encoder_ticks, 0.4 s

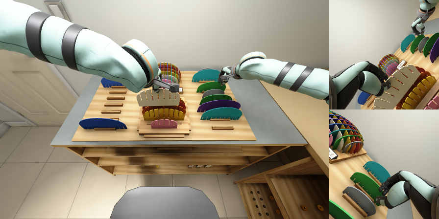R joints 78 70 -73 93 72 -59 71, 627 -290 977, 12 0 -99, 99 0 12, 10, tips 12 27 104, 18 50 105, 3 49 106. L joints 122 51 -95 125 88 -84 128, 452 25 1085, 13 -5 -99, -99 10 -14, 0, tips 15 -37 102, 19 -46 103, 4 -45 101. Torso joints 250. Base. Head 0 45. Camera 136 -2 1370, 62 0 -78, 0 -100 0
2930,2844,1215,3106,2870,1382,2854,10,12,27,104,18,50,105,3,49,106,3439,2630,967,3472,3054,1096,3507,0,15,-37,102,19,-46,103,4,-45,101,250,0,0,2048,2048,2554

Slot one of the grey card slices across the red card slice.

2931,2843,1215,3106,2870,1382,2854,10,12,28,104,18,50,105,3,49,106,3458,2583,971,3471,3069,1080,3557,0,16,-50,95,18,-38,100,4,-39,98,250,0,0,2048,2048,2554
